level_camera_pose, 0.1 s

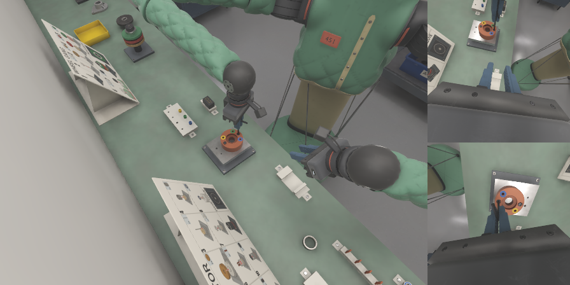R 33 677 484, 0 100 0, -55 0 -84, 4. L 190 600 327, -41 71 57, 81 0 58, 25. Base. Camera 809, -6 85 52, 100 7 0
R508669371500600500445500416004 L548650332459571557581500558025 B500500500

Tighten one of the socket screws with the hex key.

R508669371500600500447500415000 L548650332458571557581500558025
